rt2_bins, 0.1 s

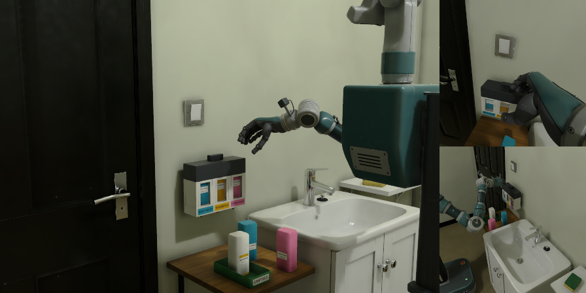R 583 30 1154, 31 54 -78, 93 0 36, 61, tips 15 9 125, 22 84 126, 4 84 125, -13 85 122, -28 87 109. Base. Camera -641 959 1384, 82 -55 -15, -55 -83 -1

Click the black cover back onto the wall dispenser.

1 128 128 128 128 128 128 94 128 128 128 128 128 128 128 128 128 128 128 128 128 128 128 128 128 128
